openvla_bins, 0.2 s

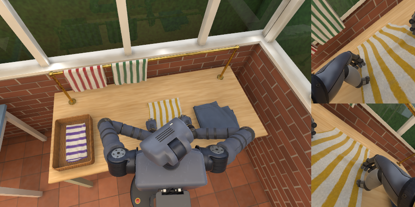R 195 153 1362, -13 27 95, -11 -96 26, 38, tips 15 21 124, 21 74 126, 4 74 125, -13 74 122, -27 76 109. L -13 175 1342, 1 27 96, 13 96 -26, 38, tips 15 -20 124, 21 -73 125, 4 -74 125, -12 -74 122, -27 -77 109. Base. Camera 1273, 3 -50 -87

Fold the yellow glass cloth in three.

129 131 127 124 128 126 115 128 128 128 128 128 128 128 128 128 128 128 128 128 128 128 128 131 127 125 128 128 109 128 128 128 128 128 128 128 128 128 128 128 128 128 128 128 128 128 128
